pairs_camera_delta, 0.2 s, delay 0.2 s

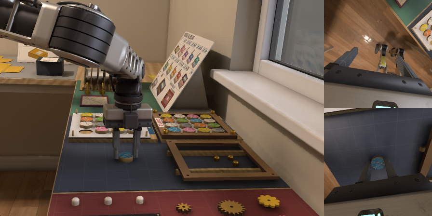R -90 111 926, -7 96 27, 95 -1 30, 36. L -466 -243 1232, -7 96 27, 62 26 -74, 110. Base. Camera 384, 7 -96 -27

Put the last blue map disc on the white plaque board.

R: position x=-5 y=-25 z=+1 rotation rx=+0.1 ry=-2.1 rz=-0.6 grip=-36 | L: position x=+0 y=+0 z=+0 | base forward=+0 left=+0 turn_left=+0.0
